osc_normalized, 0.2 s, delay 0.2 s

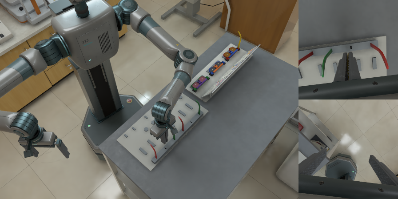R 503 -470 265, 0 1 -100, -64 -77 0, 128. L 678 6 84, 5 1 -100, 17 -99 0, 4. Base. Camera 1179 -359 1316, -50 30 -81, 59 80 -7

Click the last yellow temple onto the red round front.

[-0.001, 0.002, 0.001, 0.000, 0.000, 0.000, -1.00, -0.189, 0.204, 0.005, 0.000, 0.000, 0.000, 1.00, 0.000, 0.000, 0.000]
